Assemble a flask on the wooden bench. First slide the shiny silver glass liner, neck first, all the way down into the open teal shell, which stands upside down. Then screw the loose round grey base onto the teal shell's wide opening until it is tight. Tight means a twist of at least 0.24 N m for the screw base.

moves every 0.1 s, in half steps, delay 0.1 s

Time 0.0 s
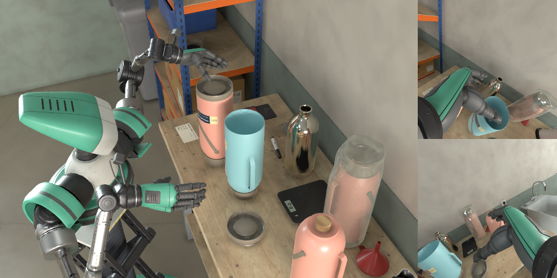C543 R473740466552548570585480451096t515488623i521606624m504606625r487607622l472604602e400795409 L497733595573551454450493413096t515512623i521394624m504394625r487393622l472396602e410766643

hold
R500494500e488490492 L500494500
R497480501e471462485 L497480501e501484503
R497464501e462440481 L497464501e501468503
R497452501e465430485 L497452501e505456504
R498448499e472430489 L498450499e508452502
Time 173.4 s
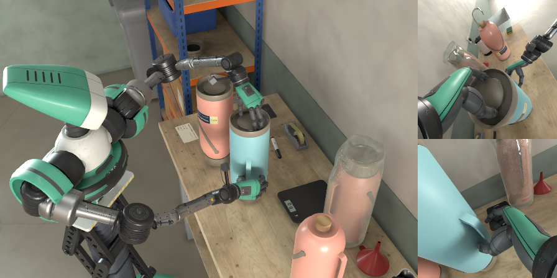C543 R526827550513550586599500485052t515513624i521580625m504580625r488580622l472583609e434777462 L525774572501600499440501580081t511500624i524404626m507403625r490457556l478459551e448758637

hold
L499506502t502479500i499509501m500512500
L499502502502498501500t499500500i501500500m500500501
L499500502502496501500t499501500i500499500m500499500
L499496502t499501500i500499500m500499500
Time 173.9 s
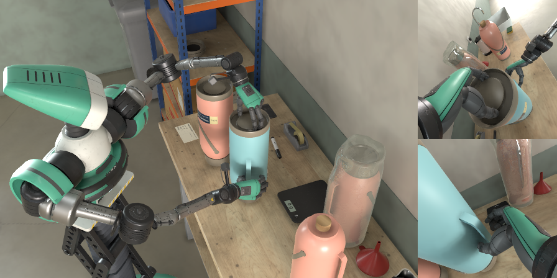C543 R527827550513550586599500485052t515513624i521580625m504580625r488580622l472583609e434777462 L525774573501600500439501579085t512502624i525403626m507402625r490457556l478459551e448758637

Lt499501500i499498500m500498500
L500496500t499502500m500498500
R499498497 Lt501506500i499496499m500496500r500502503l500500502
R500496494 Lt502506500i500495499m499497500r500503504l500501503
R498492487 L500496500t503504500r500502507l501502506
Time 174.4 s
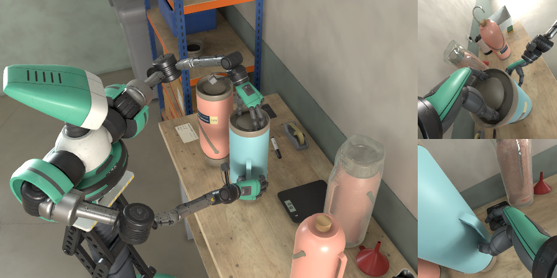C543 R527827550513550586599500485052t515513624i521580625m504580625r488580622l472583609e434776462 L525773573500600500438500579095t512508624i524398625m507397625r490459559l478459552e449757637

R496488480 L500492500i500499500l500501503
R495482469t500495500i500506500m500506500r500506500l500506500 L498486499t502501500i500502501r500500504
R493476458t500489500i500511500m500511500r500512500l500509499 L499478497r500500502l500500502
R489468444t500484500i500516500m500516500r500516500l500513497e491474443 L495468496r500500502
R486464432t500485500i500513500m500515500r500515500l500511496e485468434 L490458493r500500502
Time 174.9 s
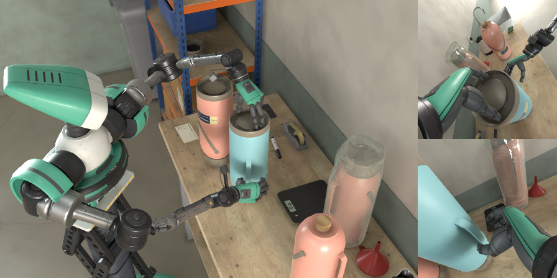C543 R525822540513550586599500485072t515503624i521591626m504590626r487591622l472592608e433773451 L525769573501600500439500579096t515509624i524398626m506397625r490460565l478460557e450756637

R485460424500498500500i500509500e482456431 L483450486t500504499i500496499m500496500l500500502
R483458417l500504498 L474444477
R482460419 L465442472500502500500m500497500
R485462430 L458436466
R488472446 L458440468l501501501
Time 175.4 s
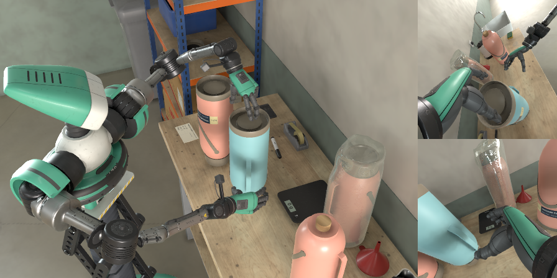C543 R521811519513550586599500485091t515494624i521600626m504600626r487600622l472599605e427759434 L517753566501600500439501579096t515512623i524395625m506394625r490460566l478460559e453750635

R493482464 L463448471501502503500
R495490482 L474460477
R498496493 L484474484
L490486493
hold
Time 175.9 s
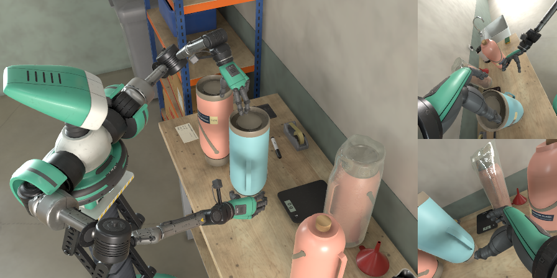C543 R520808513512550586599500486091t515494624i521600626m504600626r487600622l472599605e425754431 L511744560500600500440500580096t515512623i524395625m506394625r490460566l479461560e455745633

hold
hold
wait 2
R496498499 L501498498
hold
hold
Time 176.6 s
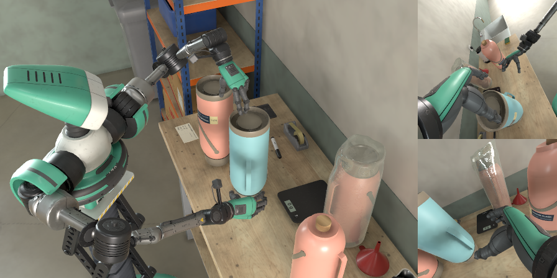C543 R519808513512550586599500486091t515494624i521600626m504600626r487600622l472599605e425754431 L510743560500600500440500580096t515512623i524395625m506394625r490460566l479461560e455745633

L500500500
hold
hold
hold
hold
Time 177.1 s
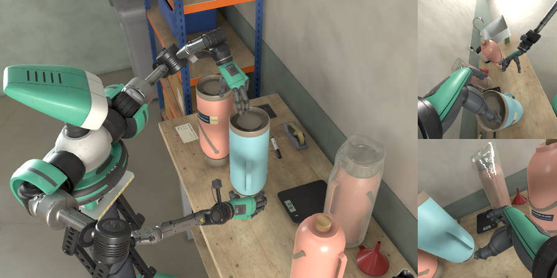C543 R519808513512550586599500486091t515494624i521600626m504600626r487600622l472599605e425754431 L511743560500600500440500580096t515512623i524395625m506394625r490460566l479461560e455745633

hold
hold
hold
hold
hold
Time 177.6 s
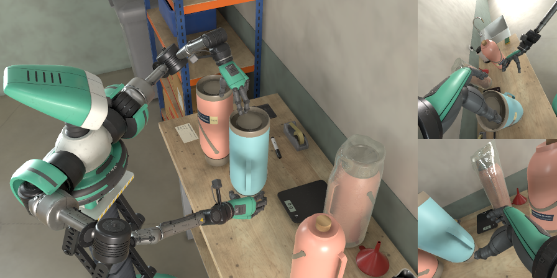C543 R519808513512550586599500486091t515494624i521600626m504600626r487600622l472599605e425754431 L511743560500600500440500580096t515512623i524395625m506394625r490460566l479461560e455745633

done
